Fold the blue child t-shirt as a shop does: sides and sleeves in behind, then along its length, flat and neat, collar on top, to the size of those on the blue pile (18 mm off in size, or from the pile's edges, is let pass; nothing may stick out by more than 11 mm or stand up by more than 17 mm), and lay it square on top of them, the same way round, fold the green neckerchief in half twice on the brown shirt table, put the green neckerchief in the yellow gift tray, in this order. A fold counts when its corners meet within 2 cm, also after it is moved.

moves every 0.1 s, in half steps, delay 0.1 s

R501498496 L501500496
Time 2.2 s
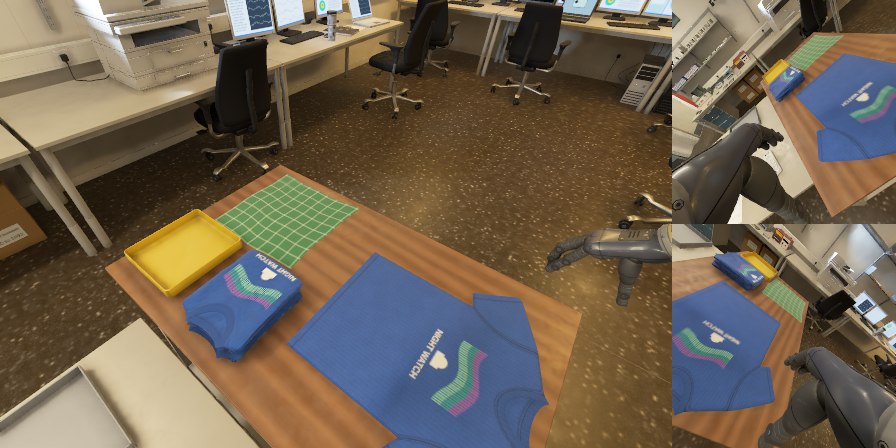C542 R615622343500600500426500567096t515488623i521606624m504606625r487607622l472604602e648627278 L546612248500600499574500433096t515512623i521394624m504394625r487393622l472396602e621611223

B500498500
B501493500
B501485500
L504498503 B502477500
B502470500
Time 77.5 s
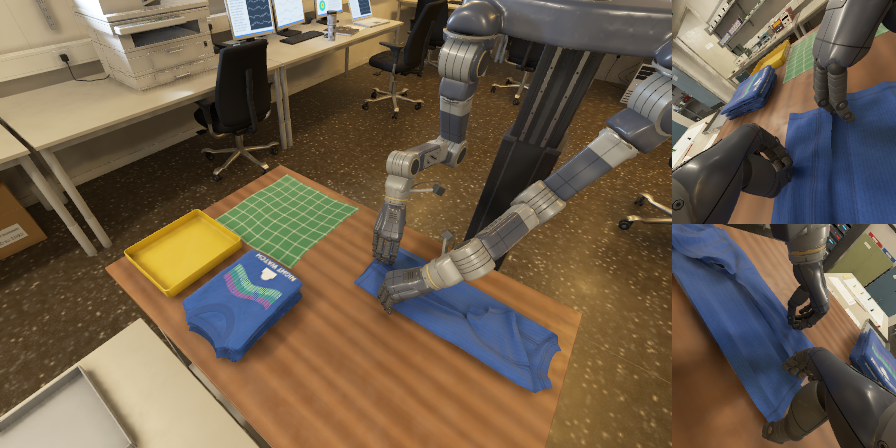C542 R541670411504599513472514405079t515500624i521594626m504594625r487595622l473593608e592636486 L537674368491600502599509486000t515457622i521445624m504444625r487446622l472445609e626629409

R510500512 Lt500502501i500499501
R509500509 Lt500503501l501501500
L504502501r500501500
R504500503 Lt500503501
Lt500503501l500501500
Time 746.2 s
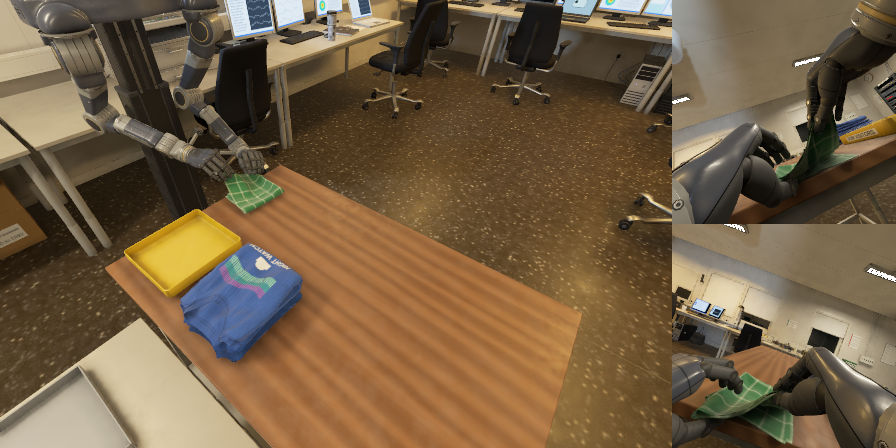C542 R409660486572568486554433449000t515539626i522550626m504550626r488545621l472549609e287634534 L421672500532543416466588532027t515473624i521432625m504430625r487434622l472431609e345637591

Lt500496500i500503500m500501500r500502500l500503500
L498504502t500501501m500502500r500500499l500501500
L498504502t500497500i500504500m500504500r500502500l500502500
L498504502t500497500i500503500m500504500
L498504502t500496500i500505500m500504500r500504500l500503500
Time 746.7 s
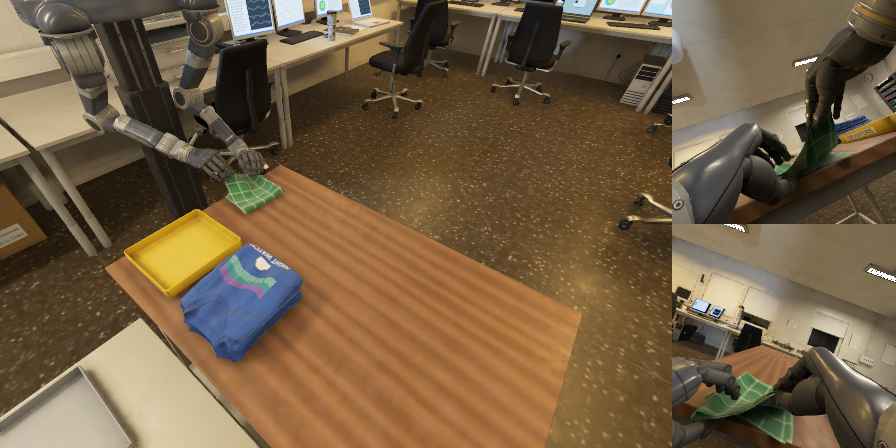C542 R409660486572568486554433449000t515539626i522550626m504550626r488545621l472549609e287634534 L421673501532543416466588532020t515470624i521436625m504434625r487436622l472435609e345637591

L498504502t500497500i500503500m500504500
L499502504t500497500i500504500m500504500r500504500l500504500
L499502504t500497500m500504500
L498504502m500501500r500504500l500505500
L498504502t501491497i500505498m500502499r500504500l500504500
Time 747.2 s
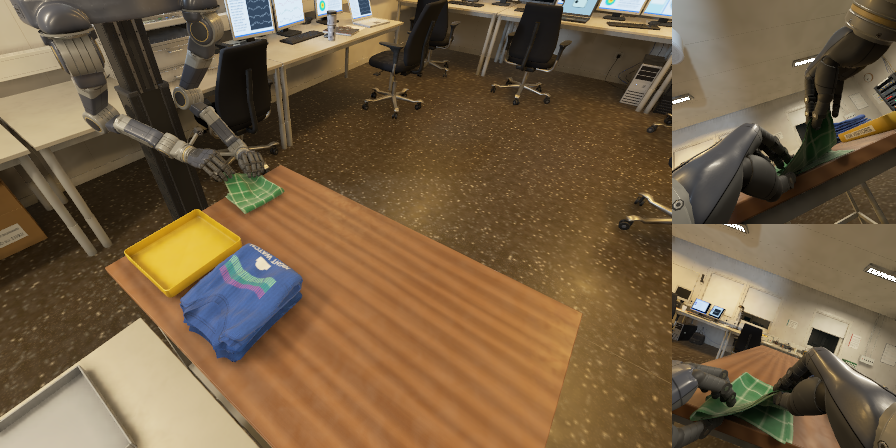C542 R409660486572568486554433449000t515539626i522550626m504550626r488545621l472549609e287634534 L420675501532543416466588532010t515466624i521441625m504440625r487442622l472440609e345637591

L498504502t501485495i500509497m500503499r500504500l501504500
L498504502t501486495m500504499
L498502502
Li499507498r500501500l500501500
Lt501490497r500501500
Lt501490496m500502499l500501500
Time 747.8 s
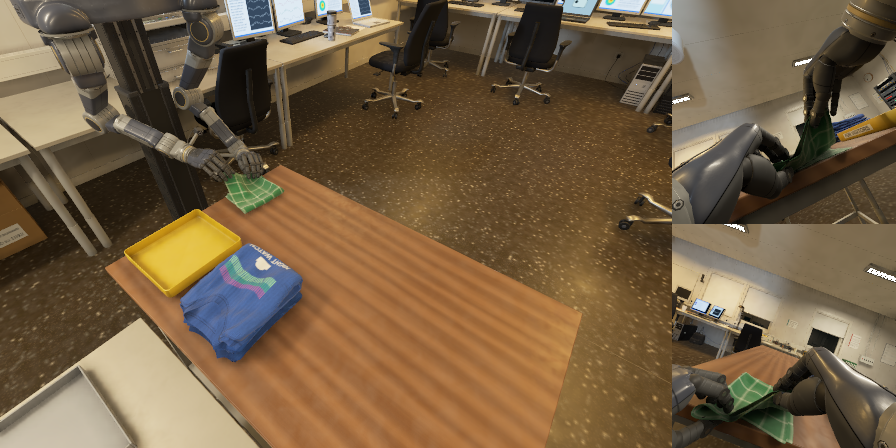C542 R409660486572568486554433449000t515539626i522550626m504550626r488545621l472549609e287634534 L420675501532543416466588532000t516459622i521445625m504443624r487446622l473444609e345637591

Lt501489496i500508497r500502500l500501500
Lm500503499l500501500
hold
Ll500501500
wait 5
Re506496511
hold
L500498502502500500500
R500498498502500500500 L502492502504500503500
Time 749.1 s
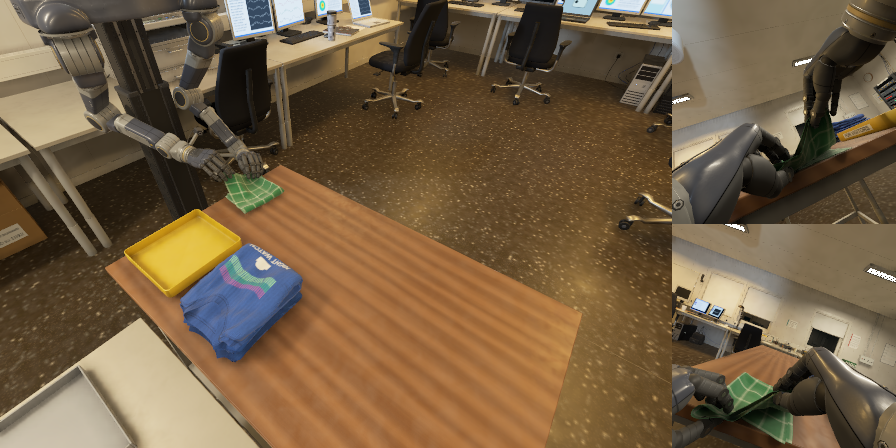C542 R409660486572568486554433449000t515539626i522550626m504550626r488545621l472549609e287633536 L420675501532544416466588532000t516459622i522444625m504444624r487447622l472446609e345637591

R499496496 L502488500507500507500
R499496494 L504484501509500509500e495494521
R501496494500500502500 L504480501510502512500
R501496494502500502500 L506476499512500512500
R501494492502500502500 L508474499514500514500
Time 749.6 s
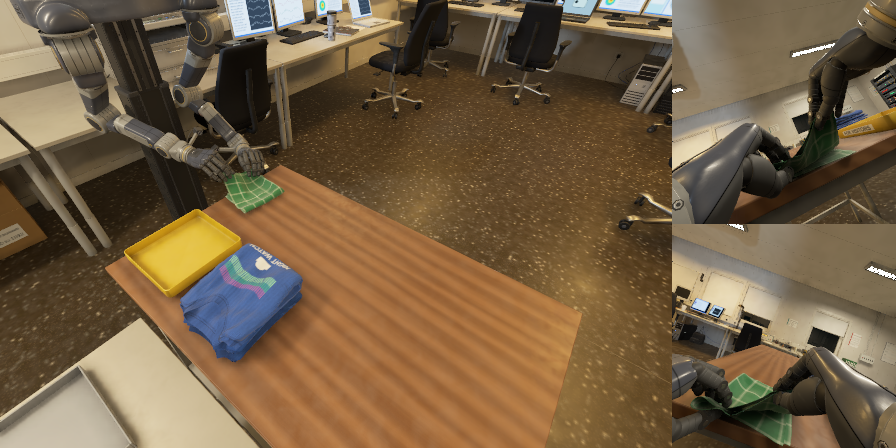C542 R409659484571569486554434449000t515539626i522550626m504550626r488545621l472549609e288634535 L421672502527552419459582539000t516459622i522444625m504444624r487448622l472446609e344635596

R501494492502500502500 L508474499514500514500
R501494492502500502500 L507474497512500512500
R504492490502500502500 L507474497510500512500
R506490489502500502500 L509474493510500512500
R508492489504500503500 L511476492511500510500
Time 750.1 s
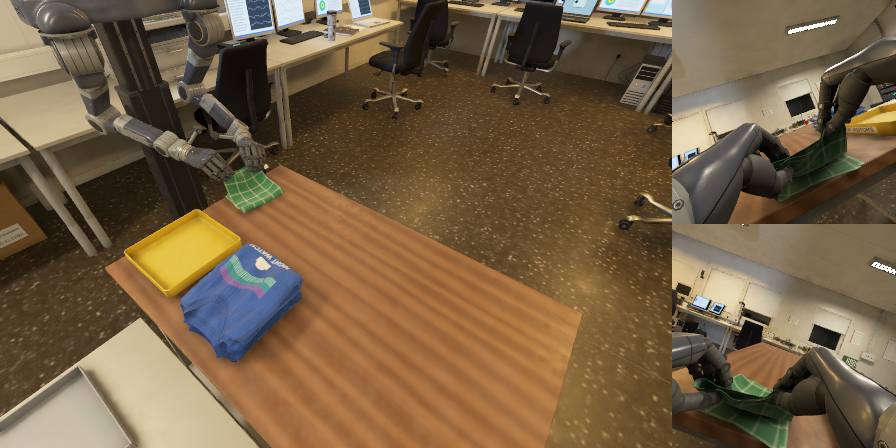C542 R410658482570571488556436447000t515539626i522550626m504550626r488545621l472549609e290635533 L423665501520565426449571549000t516458622i522444625m504444624r487448622l472446609e349636605

R507492491504502503500 L512478490509500507500
R509490491504502503500 L512480488505500507500e544512517
R507490491503500505500 L512480488503500507500e525510498
R508490487503500505500 L515476484505500507500e504512472
R513486484505500505500 L520470479509502507500e496516449
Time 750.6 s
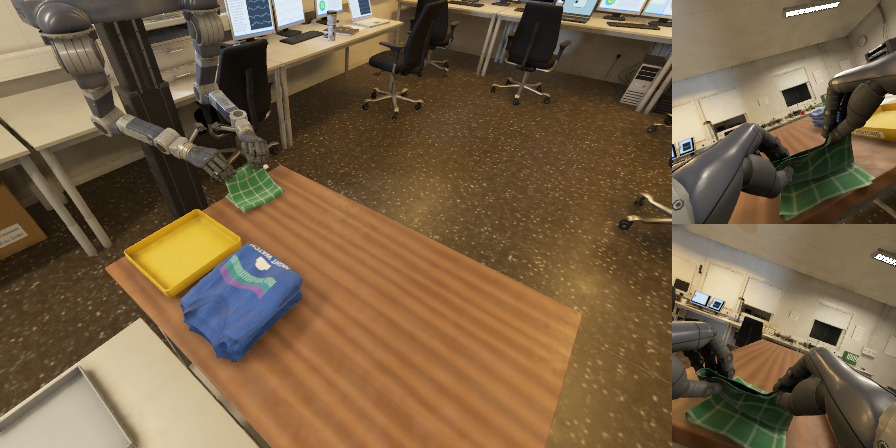C542 R412656479567574490558440445000t515539626i522550626m504550626r488545621l472549609e294637533 L427660498515570431445564553000t516458622i522444625m504444624r487448622l472446609e358639608

R520482479507502507500 L528472476511500510500e505518440
R522480479507502507500 L532472477510500512500
R522480479507500507500 L530472476511502510500
R519482481507500507500 L528472476511502510500
R517482480509500507500 L526474478509500509500
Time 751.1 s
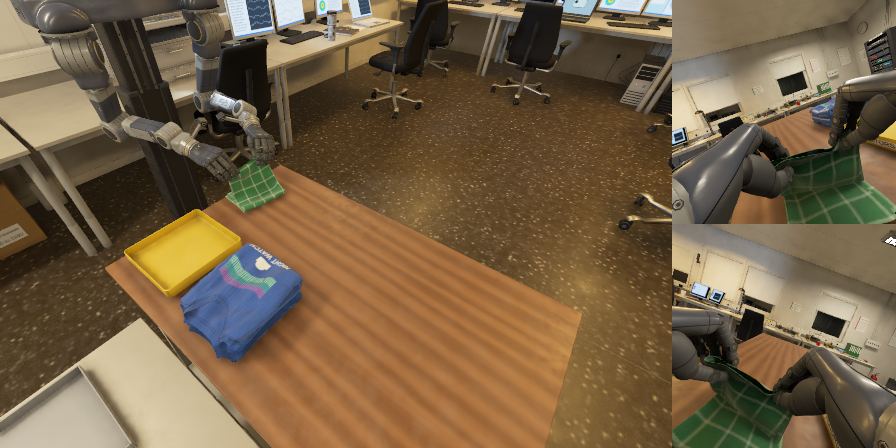C542 R418651474562578494561447441000t515539626i522550626m504550626r488545621l472549609e304642527 L435652492508578438440554559000t516458622i522444625m504444624r487448622l472446609e366644594

R517482480507500507500 L523478481509500509500
R517484482507500507500 L521482481509500507500
R515486484507500507500 L519482483509500507500
R515486482507500507500 L517482484509500507500
R515486482507500507500 L517484482507500507500
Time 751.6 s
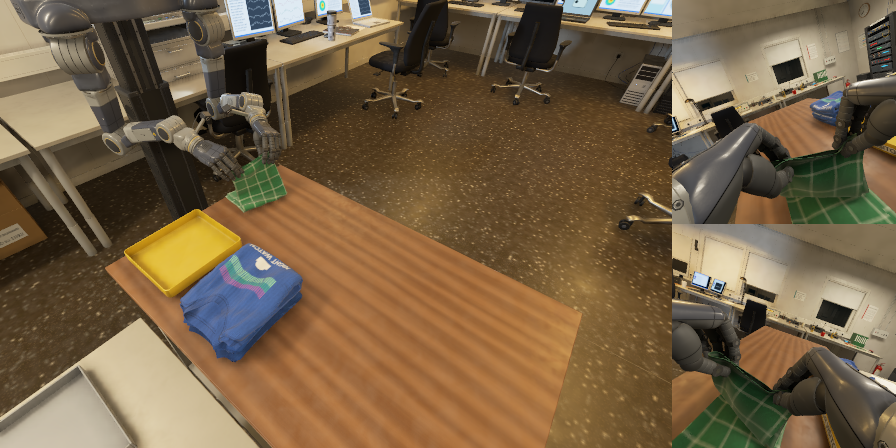C542 R423647469556583500564456437000t515539626i522550626m504550626r488545621l472549609e310646510 L441647486501583444436543563000t516458622i522444625m504444624r487448622l472446609e380647587

R515486480509500507500 L517486480507500509500
R515486480509500507500 L517486482509500509500
R517486482509500509500 L517484482509500507500
R515488482507500509500 L517486484507500507500
R515486484507500507500 L514486486507500507500
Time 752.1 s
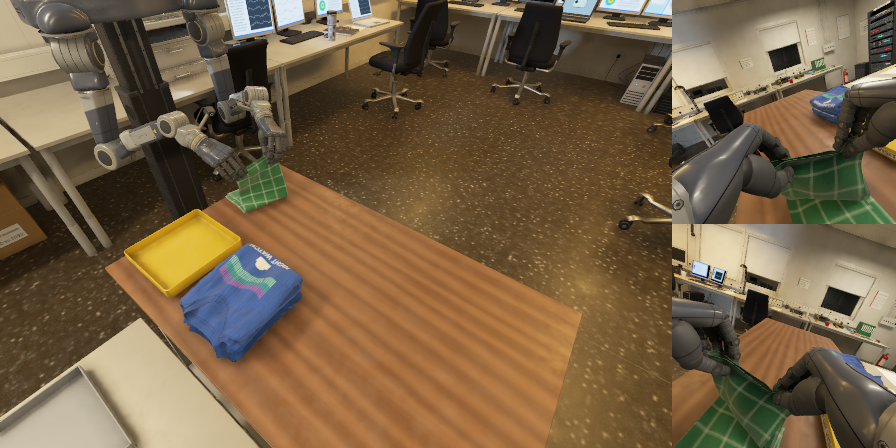C542 R428644464549587506568467434000t515539626i522551626m504550626r488545621l472549609e316645487 L446644481494587451433533566000t516458622i522444625m504444624r487448622l472446609e394646580

R512488486507500507500 L512488488507500507500
R510490487505500507500 L512490490505500505500
R508490489505500505500 L509492491505500505500
R507492493 L507492493
R505494497502500502500e510490477 L503494496502500502500
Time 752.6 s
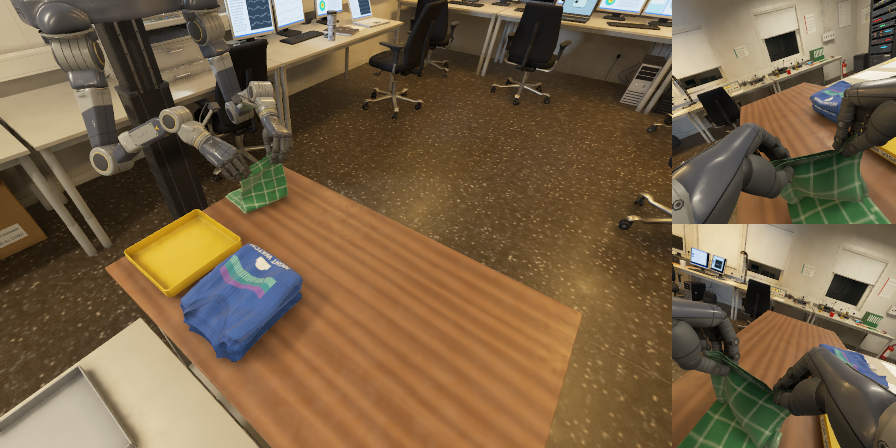C542 R431642460544589512569474432000t515539626i522551626m504550626r488545621l472549609e321641476 L449642478489589456431525568000t516458622i522444625m504444624r487448622l472446609e402643575

R500498500e504494485
R495500503 L495500503498500498500
R491502509498500498500 L493502507
R488504512497500495500 L490504513497500495500
R486508514495500495500 L485506516495500495500
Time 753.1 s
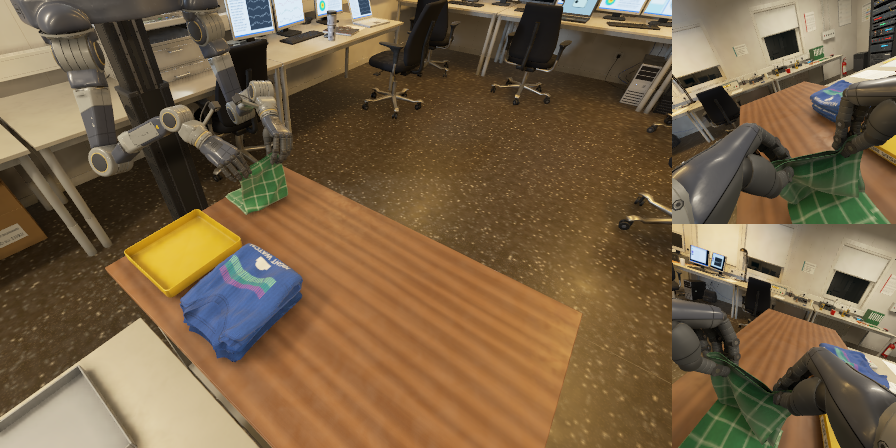C542 R430642461544589511569474432000t515539626i522551626m504550626r488545621l472549609e320642477 L449642478490589455431526568000t516458622i522444625m504444624r487448622l472446609e400644576

R483508518493500495500 L483508520495500495500
R481510519493500493500 L483510520493500493500
R478510521493500493500 L480510521493500493500
R478512523493500493500 L478512523493500493500
R478512523493500493500 L480512523491500493500
